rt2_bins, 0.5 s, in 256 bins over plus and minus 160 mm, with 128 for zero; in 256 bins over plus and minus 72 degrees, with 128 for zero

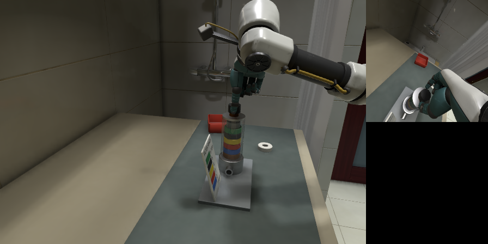R 577 -294 204, 12 -3 -99, -26 -97 0, 23, tips 15 20 124, 15 73 126, 6 43 74, -10 41 64, -22 39 59. Base. Camera 718 346 410, -2 -93 -37, -100 2 -1

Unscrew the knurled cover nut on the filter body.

0 128 128 129 128 128 126 206 128 132 128 128 123 128 128 128 128 128 128 129 128 128 128 128 128 128
